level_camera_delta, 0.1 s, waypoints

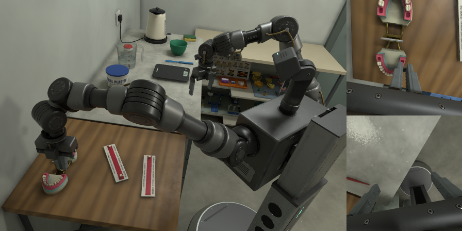R 200 653 1061, 0 100 0, 82 0 58, 110. L -300 688 567, 1 100 0, 100 -1 -10, 8. Base. Camera 774, 6 61 79, 99 -10 0

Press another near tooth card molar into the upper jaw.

R500500501500500500500 L496500501500501501498 B500500499
